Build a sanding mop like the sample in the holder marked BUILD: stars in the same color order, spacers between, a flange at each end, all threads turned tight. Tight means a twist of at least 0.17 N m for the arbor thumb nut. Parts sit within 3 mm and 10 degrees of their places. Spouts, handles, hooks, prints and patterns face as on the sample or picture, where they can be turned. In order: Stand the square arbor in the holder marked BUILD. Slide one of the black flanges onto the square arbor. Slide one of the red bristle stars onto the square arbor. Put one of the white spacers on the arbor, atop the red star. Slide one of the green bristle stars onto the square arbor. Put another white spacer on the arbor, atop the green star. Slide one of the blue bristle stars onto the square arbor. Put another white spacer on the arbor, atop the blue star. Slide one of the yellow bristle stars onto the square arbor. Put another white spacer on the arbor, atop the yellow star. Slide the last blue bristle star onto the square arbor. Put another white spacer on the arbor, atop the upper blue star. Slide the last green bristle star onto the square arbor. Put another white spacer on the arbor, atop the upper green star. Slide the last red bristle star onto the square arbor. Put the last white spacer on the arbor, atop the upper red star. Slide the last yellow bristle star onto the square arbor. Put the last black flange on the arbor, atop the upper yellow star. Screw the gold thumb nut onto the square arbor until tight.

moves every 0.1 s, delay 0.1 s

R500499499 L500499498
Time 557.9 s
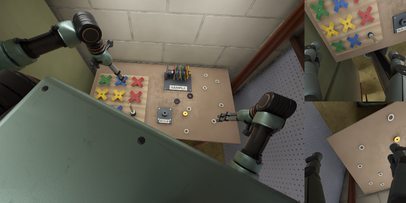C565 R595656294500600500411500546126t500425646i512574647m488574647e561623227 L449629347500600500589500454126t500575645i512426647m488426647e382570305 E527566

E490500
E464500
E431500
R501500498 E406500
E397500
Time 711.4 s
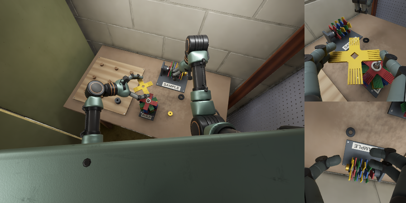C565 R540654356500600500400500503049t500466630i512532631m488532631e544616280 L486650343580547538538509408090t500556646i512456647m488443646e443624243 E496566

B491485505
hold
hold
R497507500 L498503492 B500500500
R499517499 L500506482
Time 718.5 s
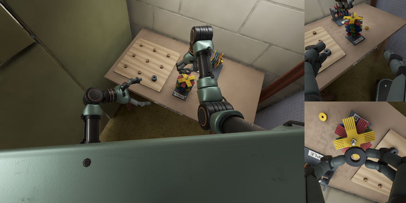C566 R547654367501600501400501491033t500474629i512524630m488524630e552611289 L487648334580547537538509408114t500566646i512436647m488435646e447624232 E496566

R503517492500500498500
R501517497
R500515499
R500511499
R500505499
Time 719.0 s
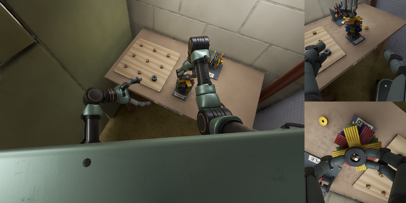C565 R549663365505600501401505491033t500474629i512524630m488524630e552613285 L487648334580547537538509408114t500566646i512436647m488435646e447624232 E496566

R500501499
hold
hold
Ri500498500m500498500
R500500499t500501500i500499500m500499500
Rt500499500i500501500m500501500
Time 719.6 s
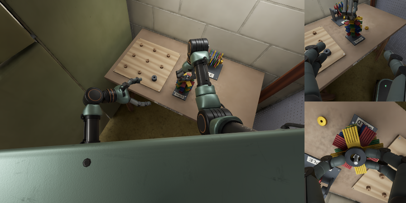C565 R549665365505600501401505491033t500474629i512524630m488524630e552614285 L487648334580547537538509408114t500566646i512436647m488435646e447624232 E496566

R500498499t500497500i500502500m500502500
R500492499t500496500i500504500m500504500
R500483499t500499500i500501500m500501500
R501470499500497500500
R503463497500493501500
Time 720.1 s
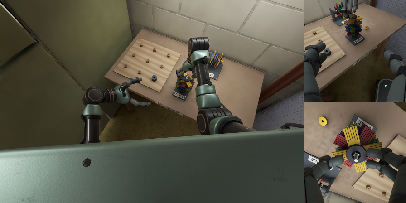C565 R549662365505600501401505491039t500471629i512527631m488527631e552613285 L487648334580547537538509408114t500566646i512436647m488435646e447624232 E496566

R513472493500491501500
R525488489500491501500
R537503485499491500500
R544512482499491501500
R545519481500491501500
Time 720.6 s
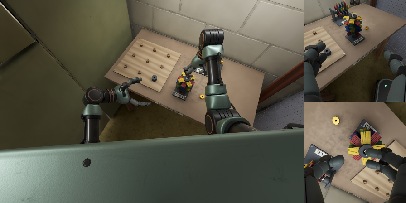C565 R556651362503600502402503478037t500472629i512526630m488526630e561615283 L487648334580547537538509408114t500566646i512436647m488435646e448624232 E496566

R543523482500490501500
R533530486500489501500
R525539489500489501500
R513547493499490500500
R505550497499490500500
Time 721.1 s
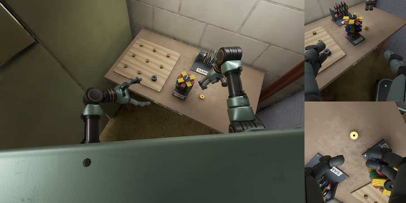C565 R578667353501600501409501459037t500472629i512526630m488526630e579616273 L487648334580547537538509408114t500566646i512436647m488435646e447624233 E496566

R500548500500490500500
R500545500501492500500
R499534498501494500500
R499521498500496500500
R499509499500498500500
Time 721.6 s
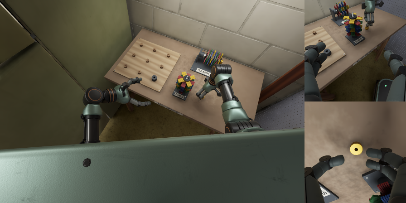C566 R580692352500600500417500444037t500472629i512526630m488526630e576617274 L487648334580547537538509408114t500566646i512436647m488435646e447624232 E496566

hold
hold
hold
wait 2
R500505499
R500511500
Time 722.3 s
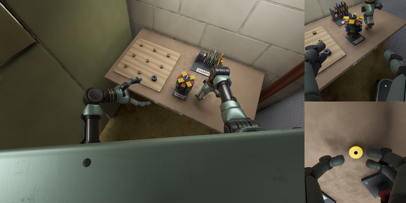C565 R580695352500600500418500443037t500472629i512526630m488526630e575616275 L487648334580547537538509408114t500566646i512436647m488435646e447624233 E496566

R500513500
R501512499t500505500i500496500m500496500
R500507499t500506500i500495500m500495500
Ri500495500m500495500
R499499499501500500500i500495500m500495500
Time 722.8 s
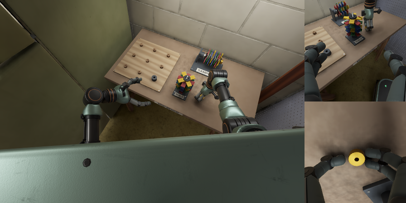C565 R580701352500600500418500443031t500476629i512524630m488524630e574616277 L487648334580547537538509408114t500566646i512436647m488435646e447624232 E496566

Rt500502500i500495500m500495500
Ri500495500m500495500
Rt500498500i500499500m500500501
Rt500501499i500499499m500499499
R500497499t500505497i500497498m500497498
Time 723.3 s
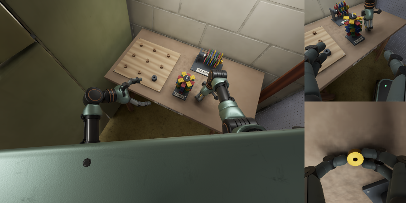C565 R580701352500600501418500443024t500478630i512518631m488518631e574616277 L487648334580547537538509408114t500566646i512436647m488435646e447624233 E496566

R500491499t500507496i500495497m500495497
R500482499500499500500t500506497
R500469499500498500500t500507498i500493498m500493498
R499458498500497500500
R498450499500496500500
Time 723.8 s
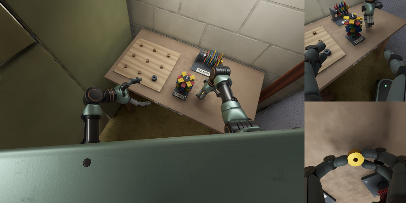C565 R580694352500600501419500442022t500479628i512518630m488518630e575616274 L487648334580547537538509408114t500566646i512436647m488435646e447624232 E496566

R497449500500495500500i500493497m500493497
R491449503500494500500
R482453507499493500500
R471462512499493500500
R462471516500494500500
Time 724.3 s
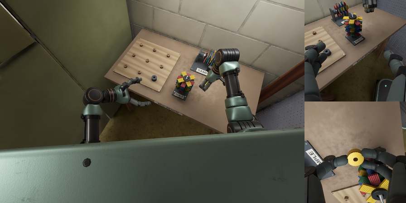C565 R574666355500600501426501433021t500480629i512518631m488518631e577616274 L487648334580547537538509408114t500566646i512436647m488435646e447624233 E496566

R457477518500494500500
R455480519500494500500
R456482519500495500500
R459483518500495500500
R470487512500496500500
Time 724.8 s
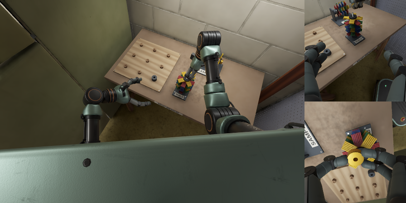C566 R552655365500600501433500426021t500480629i512518631m488518631e559613286 L487648334580547537538509408114t500566646i512436647m488435646e448624232 E496566

R480491507
R491496502500499500500
hold
R501499499
hold
